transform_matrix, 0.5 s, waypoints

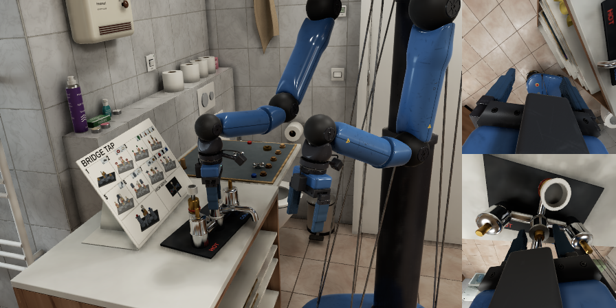R 591 -54 1002, 0 0 -100, -52 -86 0, 54. L 464 215 1033, 20 0 -98, 0 -100 0, 94. Base. Camera 1003 980 1564, -39 -85 -36, -90 44 -7
right matrix: 0.857 -0.515 0.001 0.591 -0.515 -0.857 0.000 -0.054 0.001 -0.001 -1.000 1.002; gripper: 0.054
left matrix: 0.980 0.003 0.199 0.464 0.003 -1.000 -0.001 0.215 0.199 0.002 -0.980 1.033; gripper: 0.094
base: 0.000 0.000 0.000

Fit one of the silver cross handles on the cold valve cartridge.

right matrix: 0.848 -0.530 0.027 0.587 -0.530 -0.848 0.006 -0.065 0.019 -0.020 -1.000 1.053
left matrix: 0.980 0.003 0.199 0.464 0.003 -1.000 -0.001 0.215 0.199 0.002 -0.980 1.032
